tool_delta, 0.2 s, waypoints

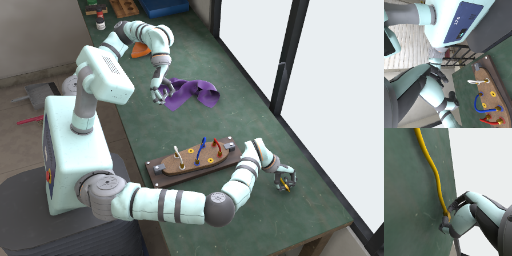R 330 1070 687, 21 82 -53, 93 0 37, 3, tips 15 27 90, 15 48 91, 6 37 53. L -78 829 879, 49 82 -30, 52 0 86, 14, tips 14 -21 91, 15 -58 92, 5 -37 62. Base. Camera 1084, 0 74 67, 100 0 0

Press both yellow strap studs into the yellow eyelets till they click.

R487498477500501499497t501504498i500496499m500500500 L500500500500500500501t500500500m500500500 B500500500
